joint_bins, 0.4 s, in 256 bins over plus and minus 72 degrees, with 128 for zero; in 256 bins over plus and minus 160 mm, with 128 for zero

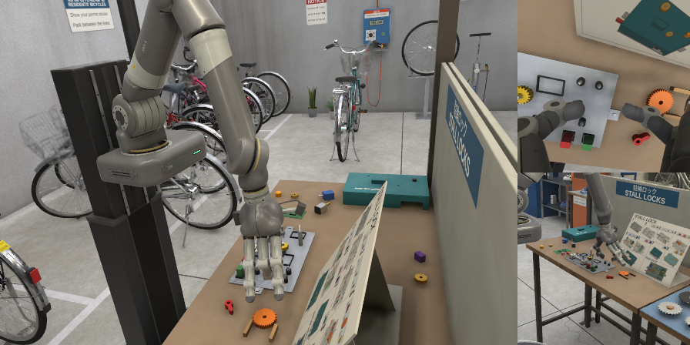R joints 10 35 -6 125 17 15 33, 513 -117 55, 14 -1 -99, 31 -95 6, 50, tips 0 -38 160, 30 123 159, 0 36 162, -30 125 157. Torso joints 852. Base. Camera 874 -759 599, -47 80 -38, 88 47 -10

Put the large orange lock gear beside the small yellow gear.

159 135 140 115 133 129 114 84 128 128 128 128 128 128 128 128 128 128 128 128 128 128 128 128
